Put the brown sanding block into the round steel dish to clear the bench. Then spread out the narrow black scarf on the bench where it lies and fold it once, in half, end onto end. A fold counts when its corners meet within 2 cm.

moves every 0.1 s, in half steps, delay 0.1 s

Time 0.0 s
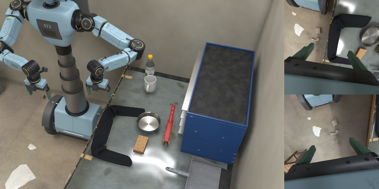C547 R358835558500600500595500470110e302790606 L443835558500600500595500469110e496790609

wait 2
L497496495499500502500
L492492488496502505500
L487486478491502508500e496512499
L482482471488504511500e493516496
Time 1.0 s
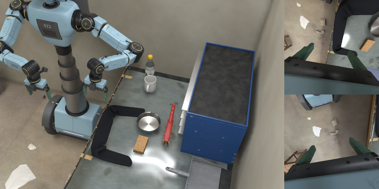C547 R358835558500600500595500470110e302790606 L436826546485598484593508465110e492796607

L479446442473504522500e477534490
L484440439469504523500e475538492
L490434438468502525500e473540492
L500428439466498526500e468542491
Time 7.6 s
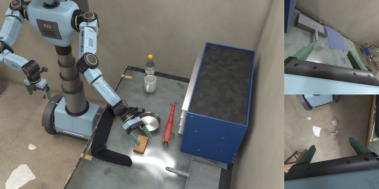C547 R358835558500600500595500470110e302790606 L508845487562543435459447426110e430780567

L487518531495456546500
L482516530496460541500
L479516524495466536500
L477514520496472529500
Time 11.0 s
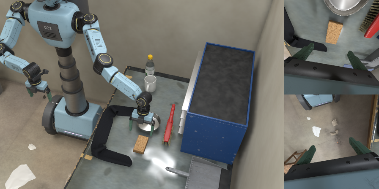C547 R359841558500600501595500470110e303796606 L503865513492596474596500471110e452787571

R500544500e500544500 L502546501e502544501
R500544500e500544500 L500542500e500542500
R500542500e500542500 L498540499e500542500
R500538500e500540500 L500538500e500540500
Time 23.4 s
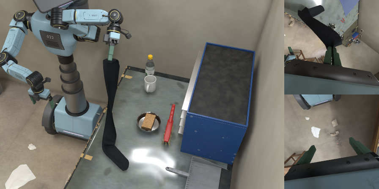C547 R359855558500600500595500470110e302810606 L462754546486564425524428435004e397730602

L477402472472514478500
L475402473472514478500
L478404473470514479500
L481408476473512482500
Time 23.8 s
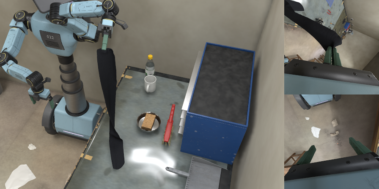C547 R358855558500600500595500470110e302810606 L457733539487550415505414449004e396727607

L483410480473510485500
L485406481475506492500
L486402483477502499500
L489402485478500504500
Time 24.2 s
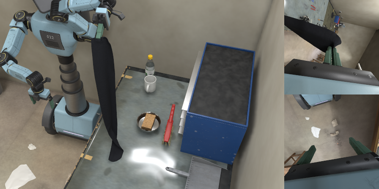C547 R359855558500600500595500470110e302810606 L453713534485536408494407465004e399724609

L491406486478500504500
L494416489480500504500
L495430493483500504500
L497440495485500502500
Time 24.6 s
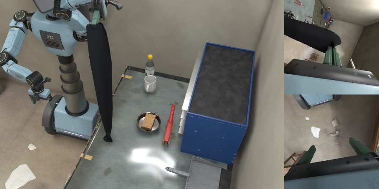C547 R359855558500600500595500470110e302810606 L452694531484522404497402478004e404721611

L498448496485500502500
L500468497
L498490499
hold
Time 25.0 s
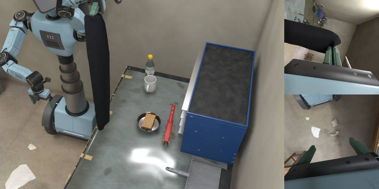C547 R359855558500600500595500470110e302810606 L451685531484514402498401486004e406720612

hold
hold
hold
L493500478494500500500
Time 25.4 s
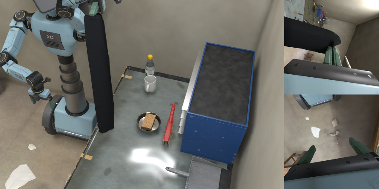C547 R359855558500600500595500470110e302810606 L451685531484514402498401486004e406720612

L484498454489500501500
L475500431483500501500
L473500421479500503500
L473500418478500504500
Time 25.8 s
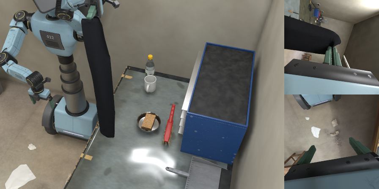C547 R359855558500600500595500470110e302810606 L448686520484505401499400495004e404724606

L473500418478500504500
L473500418478500504500
L472502417478500504500
L475502420478500504500e507524464
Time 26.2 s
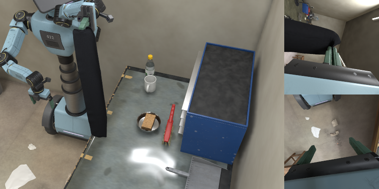C547 R359855558500600500595500470110e302810606 L442686502484489402502401511004e404730598

L475502420478500504500
L473500421478500504500
L473502421479500503500
L477504429482500503500
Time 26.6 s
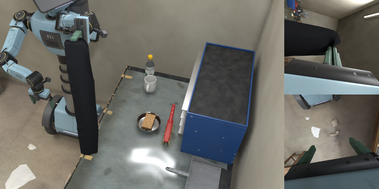C547 R359855558500600500595500470110e302810606 L436686484484473405504404526004e408737589

L480508443485500502500
L483512453487502502500
L488514465
L501518498503502500500e498492506
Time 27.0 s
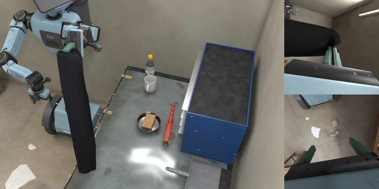C547 R358855558500600500595500470110e302810606 L433689472484464408506407536004e414742583

L512520535511504496500e468472531
L519528567521506494500e455464543
L524542582531508492500
L530556587535508493500
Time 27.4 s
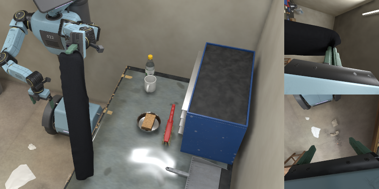C547 R358855558500600500595500470110e302810606 L435694481481474405504403525004e406736591

L533564590536508492500
L530572587538508490500
L528580583538508490500
L527588579536506489500
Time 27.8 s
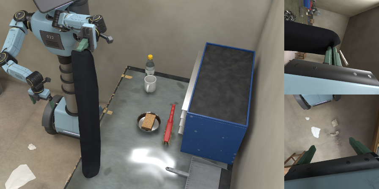C547 R359855558500600501595500470110e302810606 L441708500474500403500400500004e401731598

L525590578536506489500
L527590576536504489500
L528590577536504489500e497490513
L528590577535506490500
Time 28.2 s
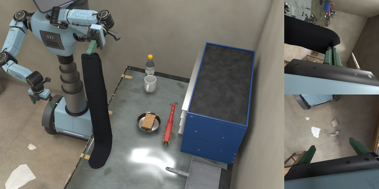C547 R359855558500600501595500470110e302810606 L447727517472526408492403475004e398729602

L528590577535506490500
L528592577535504490500
L527592576535504490500
L527592576532504491500
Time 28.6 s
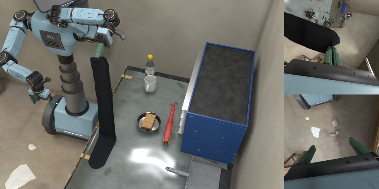C547 R359855558500600501595500470110e302810606 L452746534471549418486413453004e398729602

L529592576531504492500
L529590576529502494500e513494501
L527592576532502494500e515486510
L525590578531504492500e514494499
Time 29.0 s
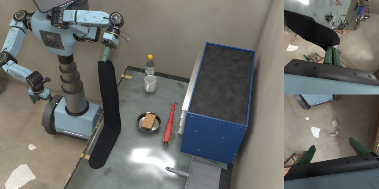C547 R359855557500600501595500470110e302810606 L458765551472567431481426436004e400728602

L527590576531504492500e516506482
L526592573532502494500e517512475
L525592575529502494500
L525590575527502494500
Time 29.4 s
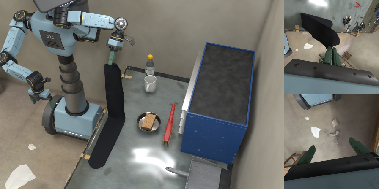C547 R359855557500600501595500470110e302810606 L463785567473581448476442422004e404730597

L524590573524502497500
L522590572523502498500
L522592572520502499500
L521590571520502499500
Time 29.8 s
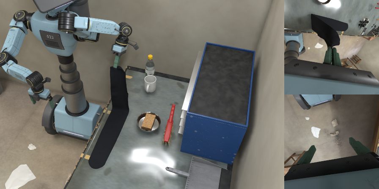C547 R359855558500600500595500470110e302810606 L467804583474589463474456414004e413734590

L519590570520502499500
L519592570520502499500e563526470
L521592571520502499500
L521590574520502499500
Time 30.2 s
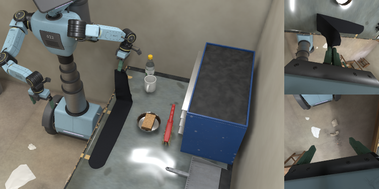C547 R358855558500600501595500470110e302810606 L471823599473593475472468409004e427740584

L519588572518502497500
L519586575517502496500
L520584578515500495500
L521584579512500489500
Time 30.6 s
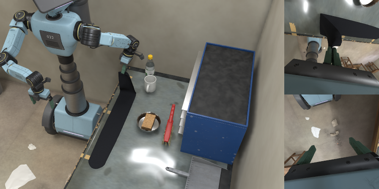C547 R359855558500600500595500470110e302810606 L475842615474596488471480407004e446750580

L522582578507500482500
L523580581506498481500
L524576582504498483500
L523576583503498481500
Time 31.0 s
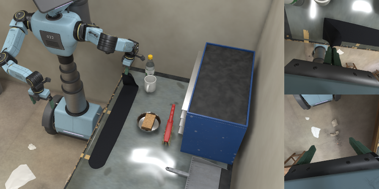C547 R358855558500600500595500470110e302810606 L479859632485599492470488405004e468761584

L523574583504500480500
L522574585504500480500
L523574583503498481500
L521572582504498483500
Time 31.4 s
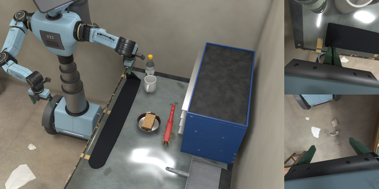C547 R358855558500600501595500470110e302810606 L484875650498600494470494405004e489776597

L519568575504500483500
L515552558503500487500
L510532540502500491500
L503514518
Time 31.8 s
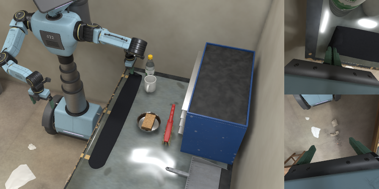C547 R359855558500600500595500470110e302810606 L488888665509600496470499405004e500787612

L502504504
hold
hold
L500500500501500498540
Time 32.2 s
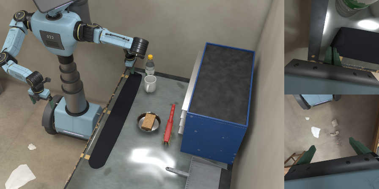C547 R359855558500600500595500470110e302810606 L488889666510599497470500405004e500787613

L500500500501500498540
L498500499500500500540
L500500500500500500533
L500500500
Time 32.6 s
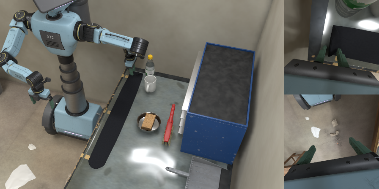C547 R359855558500600500595500470110e302810606 L488889666510599497470500405049e500787613

hold
L500500503
L504506514
L509510529500498500493
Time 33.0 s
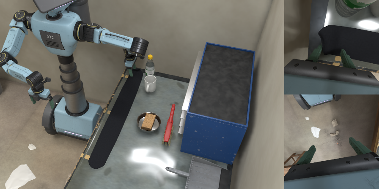C547 R359855558500600501595500470110e302810606 L488889666510599497470500405060e501788614

L514506542
L517498547500500500493
L517482547
L515472537500500500490
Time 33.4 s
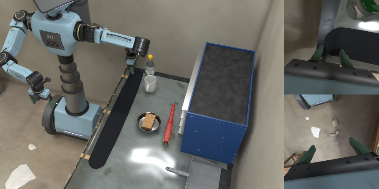C547 R359855558500600501595500470110e302810606 L491890675510599497470500404052e504791620

L506482505
L497498473500500500494
L493510457
L492512461
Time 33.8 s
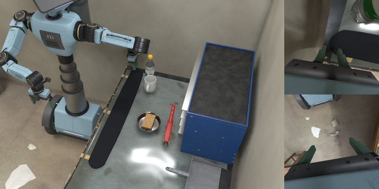C547 R359855558500600500595500470110e302810606 L492887674510599497470500405036e502789617

L496508478
L498504493
hold
hold
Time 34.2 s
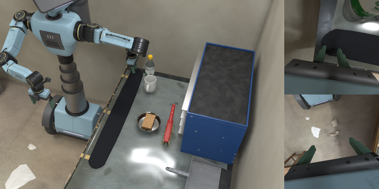C547 R359855558500600500595500470110e302810606 L491889671510599497470500404036e502788615

L513506509500494500500
L524514515500490500500
L519510511
hold
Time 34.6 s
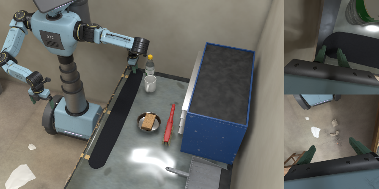C547 R359855558500600500595500470110e302810606 L494890672510599497474500403036e502789617

L500500500
hold
hold
L500504500500498500500
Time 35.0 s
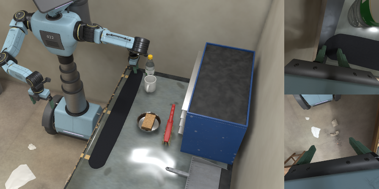C547 R359855558500600500595500470110e302810606 L494890673510599497475500403036e502789617

L500508500
L500512500500500503500
L500512500
L500500500500500500500
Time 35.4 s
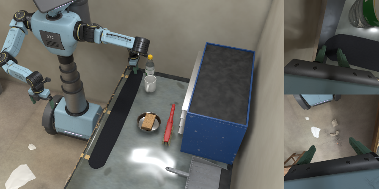C547 R358855558500600500595500470110e302810606 L494892673509600497475500403036e503790618

hold
hold
hold
hold
hold
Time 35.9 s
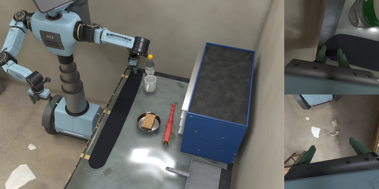C547 R359855558500600500595500470110e302810606 L494892673510599497475500403036e503790618

L500502497
L499504492500500500490
L498504490
L498504490500500500490
L496504489
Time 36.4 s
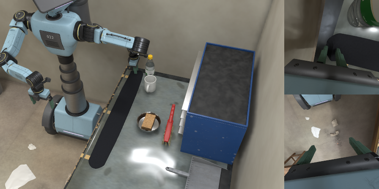C547 R358855558500600500595500470110e302810606 L494892671510599498475500403018e502789617

L498504487500500500491
L498504487
L498504490500500500495
L498504493
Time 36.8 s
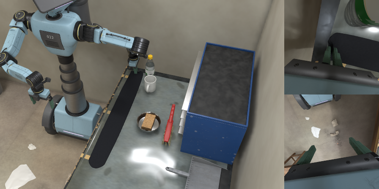C547 R358855558500600500595500470110e302810606 L494892669510599498475500403004e502789616

hold
hold
L496480489
L494454479
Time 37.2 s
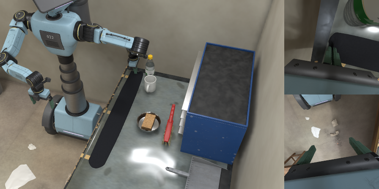C547 R359855558500600500595500470110e302810606 L493890668510599498475500403004e501788614

L487436463499500502500
L481430446499500504500
L477428432500500506500
L476428424501502508500
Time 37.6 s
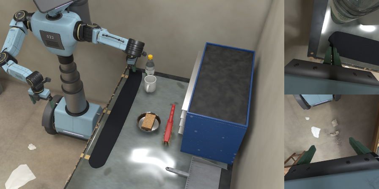C547 R359855558500600500595500470110e302810606 L490876658508600498475500403004e490779598

L476426418500504516500
L476426418499504523500
L477428419499504526500
L480428419499504526500
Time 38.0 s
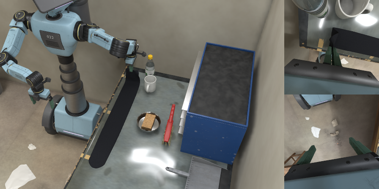C547 R359855558500600500595500470110e302810606 L485860640493600498473496404004e469764583

L479426421500504527500
L478424422499504526500
L478422425497504516500
L479422426493502505500
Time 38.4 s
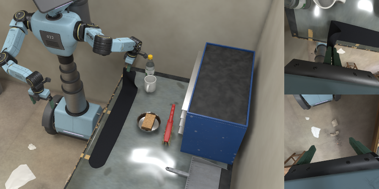C547 R359855558500600501595500470110e302810606 L481844624478598498471491405004e448755577

L478418425491498495500
L478418428491498489500
L479418429489498488500
L479418429488498487500
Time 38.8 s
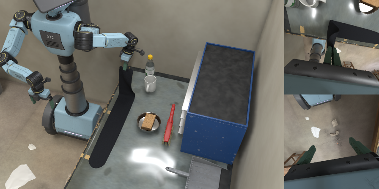C547 R358855558500600501595500470110e303810606 L476827608485598492471488405004e423748578

L479418429488498487500
L478418431488498487500
L476422427486498488500
L476432421484496491500
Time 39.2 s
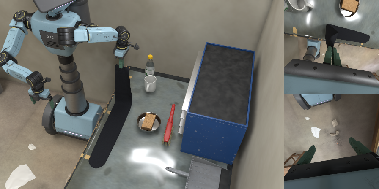C547 R358855558500600501595500470110e302810606 L472809592495599483471483406004e403746584

L474450411476498497500
L471468406472498502500e466496521
L469490402475500505500e468506512
L466510399480500504500e473522500
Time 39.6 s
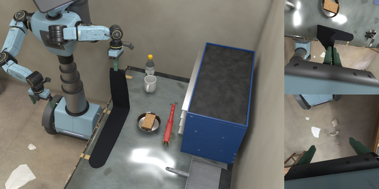C547 R359855558500600500595500470110e302810606 L466802573496594467472467410004e394747588

L466526396485500502500
L469536399487500502500
L471546403490500502500
L472556410492500503500
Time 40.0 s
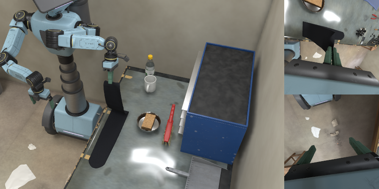C547 R359855558500600500595500470110e302810606 L459810551495591459473459413004e389755585

L473566415493500502500
L476572418492498501500
L476572421492498501500
L476574421492500501500e500544484
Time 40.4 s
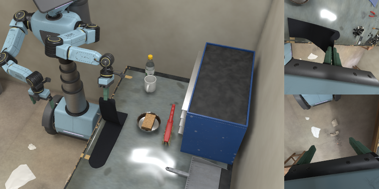C547 R359855558500600500595500470110e302810606 L454824533494589455474455415004e387766582

L478576422492500501500
L479578423492498501500
L478578425
L478582428494498500500
